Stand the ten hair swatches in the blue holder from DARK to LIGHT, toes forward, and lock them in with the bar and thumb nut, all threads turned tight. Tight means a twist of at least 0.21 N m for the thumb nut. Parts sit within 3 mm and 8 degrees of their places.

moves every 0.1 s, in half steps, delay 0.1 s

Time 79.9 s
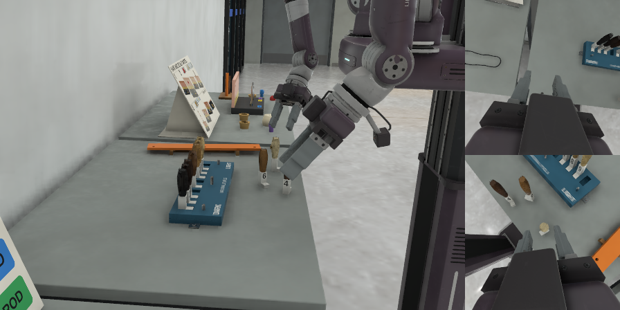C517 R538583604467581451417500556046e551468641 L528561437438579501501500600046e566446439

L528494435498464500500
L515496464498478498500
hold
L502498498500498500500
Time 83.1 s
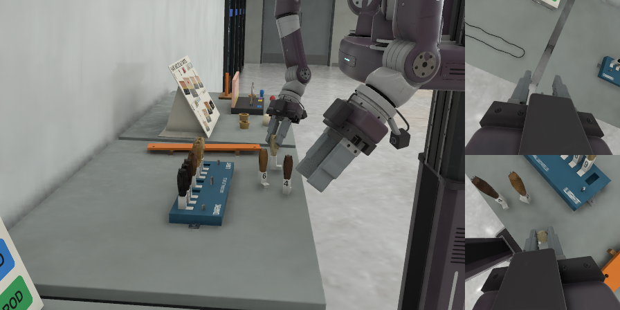C517 R530590599468581451417500556022e542476634 L533560426439579488481500598046e569446438

R420466487
R405474486498496500500
R402476487498496500500
R404480487500496502500
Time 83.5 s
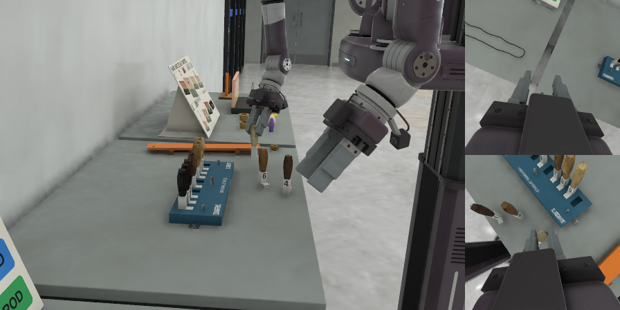C517 R509584595470581450415501553022e532469624 L533560426440579489481500598046e569446438

R404482487500496502500
R404484489498496500500
R402486489498496500500
R404494489500496502500
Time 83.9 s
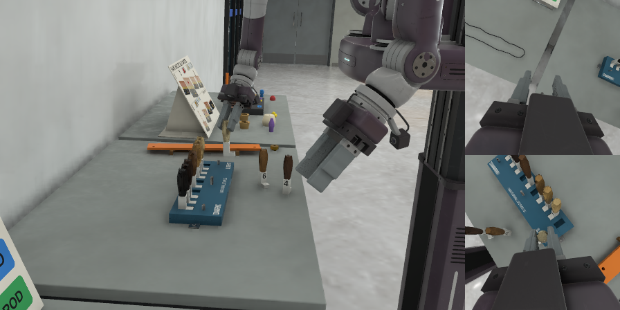C517 R491582592471581449414501550022e525468617 L533560426440579489481500598046e569446438

R414502489
R445518492500498502500
R477530498
R496522503
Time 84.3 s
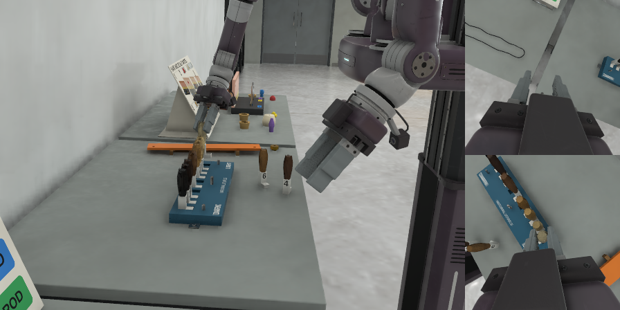C517 R478585590472581448413501549022e521475613 L532560426440579489481500598046e570446438

R501508504
R503500504
hold
hold
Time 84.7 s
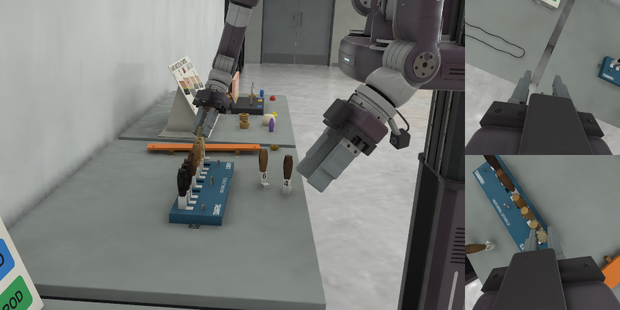C517 R478586591471581449413500549022e521476613 L533560426439579489481500598046e570446438

hold
hold
R501506504500502500500
R499514506
R501516504500502500500
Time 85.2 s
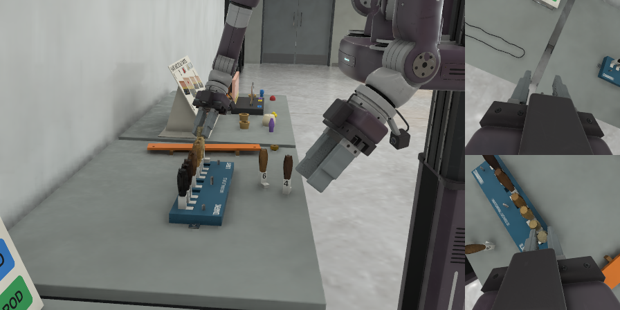C517 R478588591471581449413500549022e520477614 L533560426439579489481500598046e570446438

R501516504
R502516502
R502514500
R502506500
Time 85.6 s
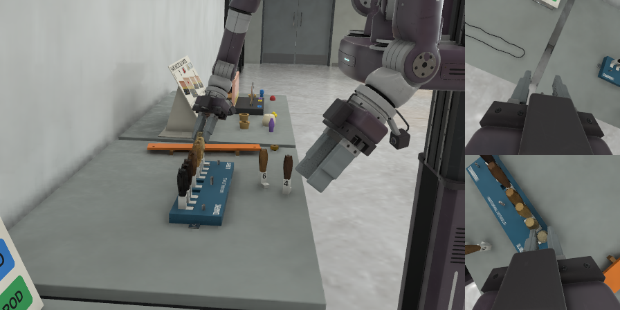C517 R478592591471581449413500550022e520481614 L533560426439579489481500598046e570446438

hold
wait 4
R504498501
hold
hold
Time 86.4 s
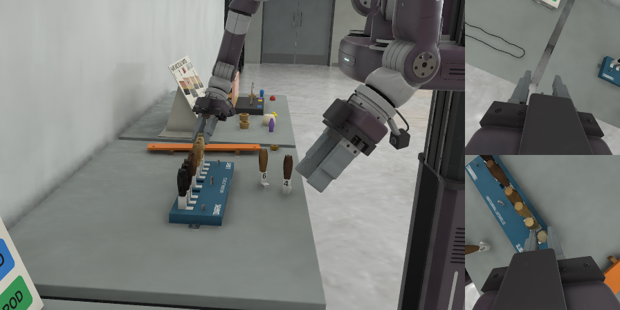C517 R478592591471581449413500550022e520481614 L533560426440579489481500598046e570446438

hold
R502504500
R502506500500500500510
R502506502500500500507
R500498502
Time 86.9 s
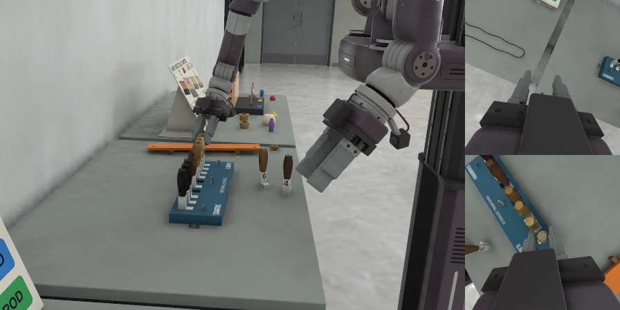C517 R478593591471581449413500550031e520482614 L533560426439579489481500598046e570446438

R502470502500504500500
R510442498500510500517
R534434485502518500500
R560442474504522497500
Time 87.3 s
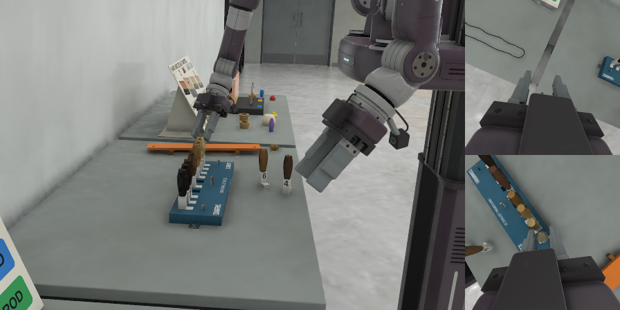C517 R479585591468581451416500554029e522471612 L532560426440579488481500598046e570446438

R581462468505524495500
R591480464505526495500
R595496463505526495500
R597504462503526495500
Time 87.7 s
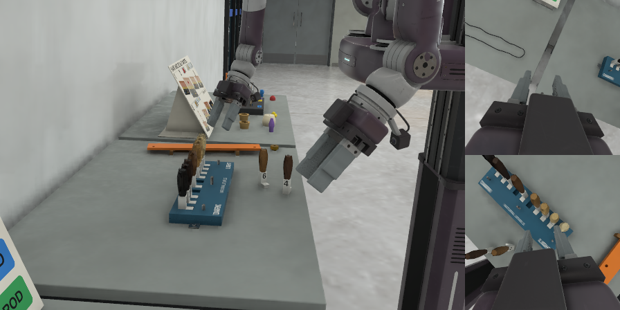C517 R496578583462584461428500569046e529461603 L533560426439579489481500598046e569446438

R597508462503524495500
R595510463503524495500
R591514466505526493500
R586516469505526493500
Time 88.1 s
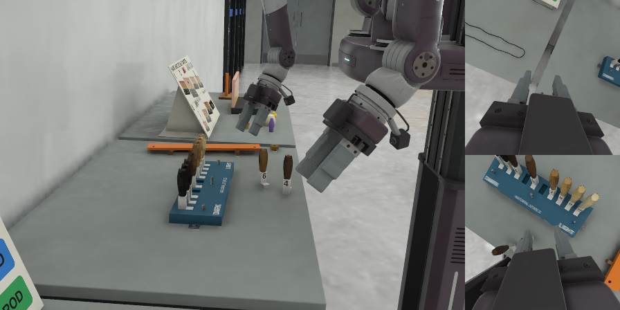C517 R518581574458586472444500583046e533463591 L533560426439579489481500598046e569446438

R569512476503526495500
R550508486503524495500
R526504495502514498500
R510502500
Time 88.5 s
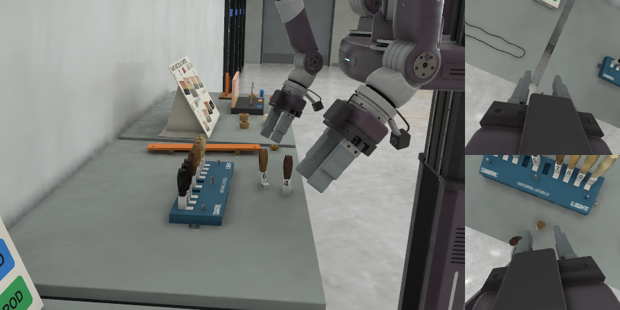C517 R529583570457588481458500591046e536466577 L533560426439579489481500598046e569446438

hold
hold
hold
hold
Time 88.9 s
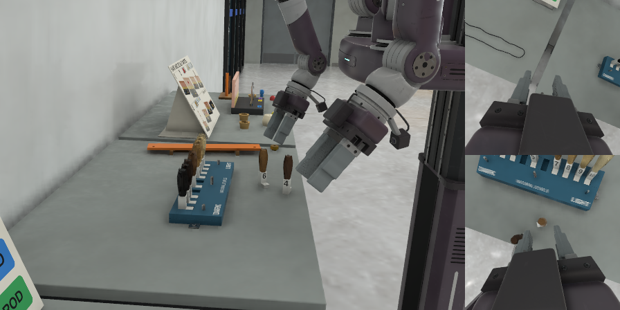C517 R529583570457588481458500591046e536466577 L533560426439579489481500598046e569446438

hold
hold
hold
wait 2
R501500504
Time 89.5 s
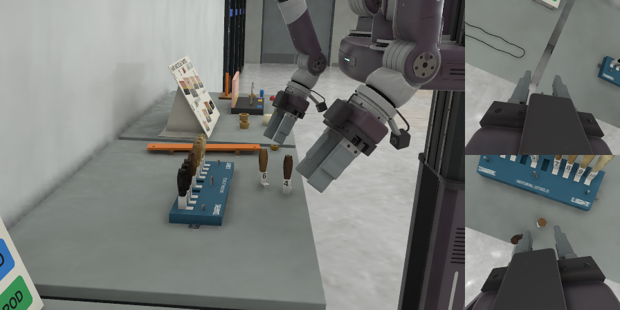C517 R529583570457588480458500591046e536466577 L533560426439579489481500598046e569446438

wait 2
R500498502
hold
R498502500
R487522494500496500500
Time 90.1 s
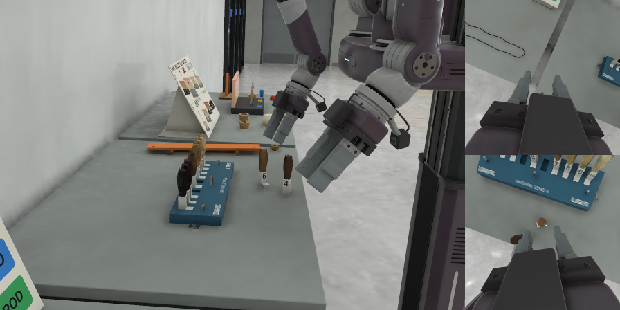C517 R529583570457588480458500591046e536466577 L533560426439579489481500598046e569446438

R473540489500492500500
R471546487500492500500
R475542489500494500500
R484532493
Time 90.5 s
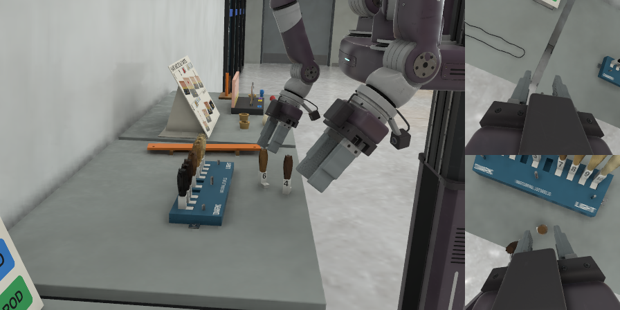C517 R524592567458588479454500589046e533474576 L533560426439579489481500598046e569446438

R489522496
hold
R500502500
hold
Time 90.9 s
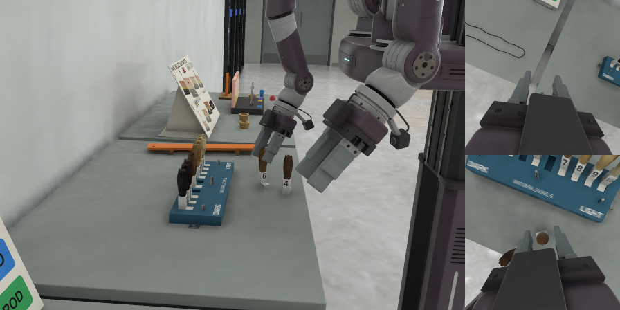C517 R522596566458588478453500588046e532477576 L533560426439579489481500598046e569446438

R502498502500500500466
hold
hold
hold
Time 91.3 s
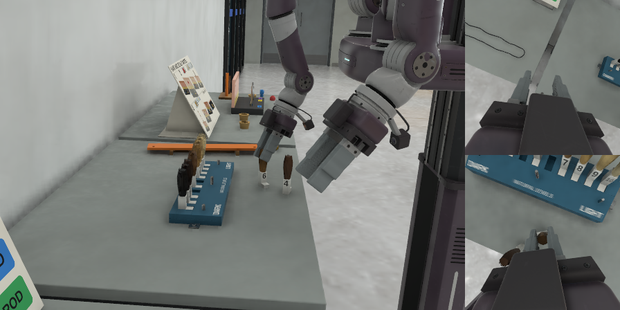C517 R522596566458588478453500588021e532477576 L533560426439579489481500598046e569446438

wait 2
R494474499498494500500
R485450497498486500500
R472446491500476498500
R457450488500468500500
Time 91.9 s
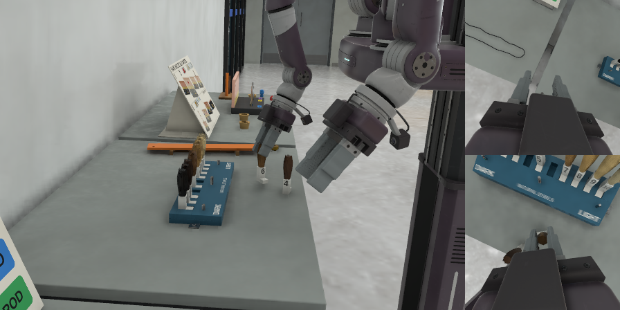C517 R518588565461588474445500584021e533468579 L533560426439579489481500598046e569446438

R446452486500464500500
R442454487498464500500
R442458487498464500500
R444458487498464500500
